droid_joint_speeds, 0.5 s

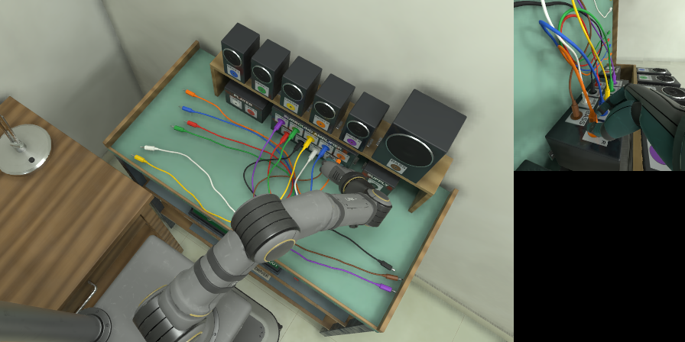R joints 16 46 -13 90 -101 -65 -2, 575 -83 81, 66 7 -74, -5 100 5, 2, tips 12 29 104, 14 50 105, 6 37 54. Torso joints 589. Base. Camera 111 -148 1062, 32 21 -92, 56 -83 0

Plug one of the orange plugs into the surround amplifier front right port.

[0.00, 0.00, 0.00, 0.00, 0.00, 0.00, 0.00, 1.00, 0.001, 0.007, -0.002, 0.001, -0.009, -0.002, 0.000, 0.000, -0.002, 0.000, 0.000, 0.000, 0.000]
